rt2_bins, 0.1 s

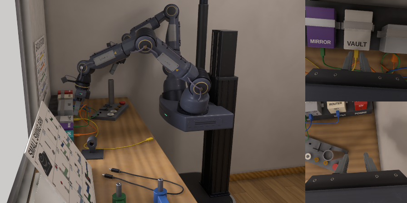R 415 -341 200, 44 -1 -90, -2 -100 0, 40. L 645 102 89, 26 -1 -97, -2 -100 0, 18. Base. Camera 646 1603 548, -24 -93 -27, -97 24 1

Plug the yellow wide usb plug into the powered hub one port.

0 128 128 128 128 128 128 162 120 139 132 128 128 110 183 128 128 128
